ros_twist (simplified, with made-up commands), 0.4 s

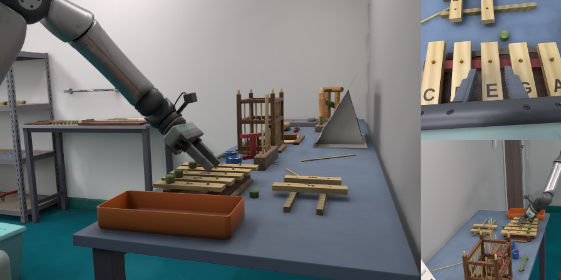R 438 -409 887, 1 -72 -69, -100 -1 0, 41. Camera -424 -730 1072, 93 35 -14, 35 -94 -3

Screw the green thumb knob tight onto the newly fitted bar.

twist: {linear: {x: -0.043, y: -0.144, z: 0.032}, angular: {x: 1.02, y: 0.05, z: 0.08}}
gripper: {position: 0.041}
